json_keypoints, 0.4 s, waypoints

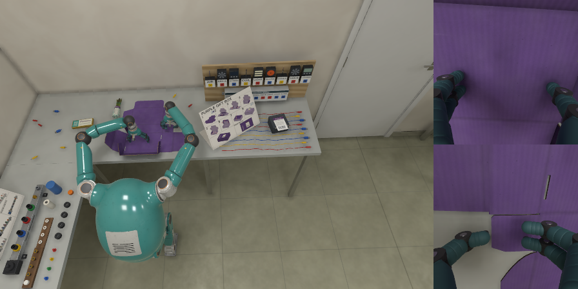R 632 -197 29, -2 17 -99, -9 98 17, 39, tips 0 -29 129, 12 28 130, -12 28 131. L 537 25 18, 1 -1 -100, 0 100 -1, 117, tips 0 68 145, 12 -67 147, -12 -66 147. Base. Camera -598 -571 1646, 55 2 -83, -2 -100 -4
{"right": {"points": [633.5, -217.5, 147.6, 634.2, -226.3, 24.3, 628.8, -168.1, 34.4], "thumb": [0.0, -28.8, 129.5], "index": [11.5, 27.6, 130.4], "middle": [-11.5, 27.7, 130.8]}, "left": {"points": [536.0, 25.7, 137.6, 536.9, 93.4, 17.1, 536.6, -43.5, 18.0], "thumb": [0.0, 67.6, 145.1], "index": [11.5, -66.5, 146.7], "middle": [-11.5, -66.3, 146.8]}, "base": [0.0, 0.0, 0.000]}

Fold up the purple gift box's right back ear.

{"right": {"points": [643.3, -219.8, 119.6, 643.6, -227.7, -3.8, 643.8, -169.3, 6.8], "thumb": [0.0, -28.8, 130.0], "index": [11.5, 27.9, 130.5], "middle": [-11.5, 27.7, 130.0]}, "left": {"points": [537.2, 26.0, 120.6, 537.1, 86.7, 0.3, 536.8, -35.9, 0.9], "thumb": [0.0, 58.8, 147.6], "index": [11.5, -64.7, 146.8], "middle": [-11.5, -63.4, 147.7]}, "base": [0.3, -0.5, 0.000]}
